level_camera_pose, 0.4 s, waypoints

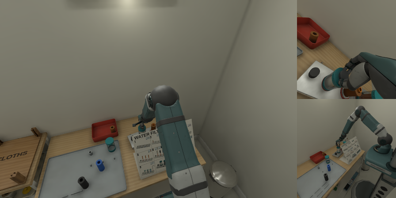R -50 780 651, 1 100 -3, -27 3 96, 25, tips 15 27 124, 21 67 125, 4 66 124. Base. Camera 940, 0 62 78, 100 0 0
R488695413501600497473503596025t500500500i500500500m500500500 B500500500

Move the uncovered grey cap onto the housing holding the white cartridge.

R488695413501600497473503596031t500496500i500504500m500503500
